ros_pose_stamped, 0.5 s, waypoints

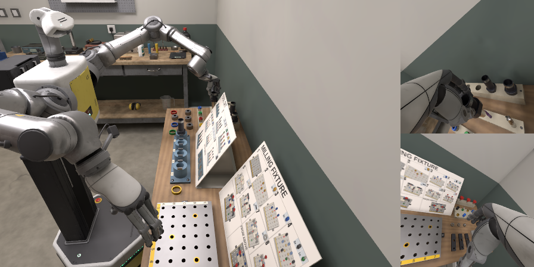R 413 -618 294, 0 0 -100, 81 -59 0, 104, tips 9 -10 133, 25 112 135, 7 113 135, -11 113 131. L 723 273 194, 7 5 -100, -75 -65 -9, 21, tips 16 -32 134, 27 -69 135, 6 -69 135, -11 -64 131. Base. Camera 524 -953 735, 8 83 -55, 100 -10 0
right_pose: {position: {x: 0.4131, y: -0.6177, z: 0.2940}, orientation: {x: -0.892, y: -0.453, z: 0.001, w: 0.001}}
right_gripper: {position: 0.1037}
right_thumb: {thumb_x: 0.0088, thumb_y: -0.0100, thumb_z: 0.1331}
right_index: {index_x: 0.0249, index_y: 0.1123, index_z: 0.1349}
right_middle: {middle_x: 0.0065, middle_y: 0.1127, middle_z: 0.1353}
right_ring: {ring_x: -0.0114, ring_y: 0.1131, ring_z: 0.1313}
left_pose: {position: {x: 0.7231, y: 0.2730, z: 0.1939}, orientation: {x: -0.908, y: 0.416, z: -0.022, w: 0.038}}
left_gripper: {position: 0.0211}
left_thumb: {thumb_x: 0.0156, thumb_y: -0.0320, thumb_z: 0.1335}
left_index: {index_x: 0.0267, index_y: -0.0693, index_z: 0.1354}
left_middle: {middle_x: 0.0063, middle_y: -0.0693, middle_z: 0.1354}
left_ring: {ring_x: -0.0110, ring_y: -0.0637, ring_z: 0.1314}
base: {forward: 0.0000, left: 0.0000, turn_left: 0.000}

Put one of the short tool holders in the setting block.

right_pose: {position: {x: 0.4126, y: -0.6180, z: 0.2939}, orientation: {x: -0.892, y: -0.453, z: 0.000, w: 0.001}}
left_pose: {position: {x: 0.6062, y: 0.1167, z: 0.1977}, orientation: {x: -0.908, y: 0.416, z: -0.018, w: 0.035}}
left_gripper: {position: 0.0061}
left_thumb: {thumb_x: 0.0185, thumb_y: -0.0639, thumb_z: 0.1206}
left_index: {index_x: 0.0225, index_y: -0.0473, index_z: 0.1272}
left_middle: {middle_x: 0.0060, middle_y: -0.0579, middle_z: 0.1309}
base: {forward: 0.0001, left: 0.0001, turn_left: 0.000}
